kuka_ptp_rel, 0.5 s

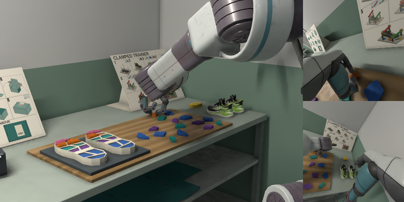R joints 72 48 -49 120 -130 96 -125, 651 -183 333, 0 0 -100, 100 0 0, 119, tips 21 -14 152, 30 130 154, 6 130 155. L joints 68 12 -59 57 17 -100 105, 854 147 21, 0 -1 -100, -30 -95 1, 4, tips 24 -39 133, 27 -74 135, 9 -54 91. Torso joints 556. Base. Camera -872 719 539, 92 -30 -24, -31 -95 0

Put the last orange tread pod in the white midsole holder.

R: PTP_REL {A1 0.05, A2 -0.08, A3 -0.04, A4 0.01, A5 -0.04, A6 0.08, A7 0.04}
L: PTP_REL {A1 -1.29, A2 8.15, A3 -2.11, A4 13.52, A5 2.50, A6 2.67, A7 -8.30}
L: GRIP(0.0)
L: SET_thumb({thumb_x 0.9, thumb_y -5.6, thumb_z -1.9})
L: SET_index({index_x 0.8, index_y 4.8, index_z -1.6})
L: SET_middle({middle_x 0.1, middle_y -0.7, middle_z -5.6})
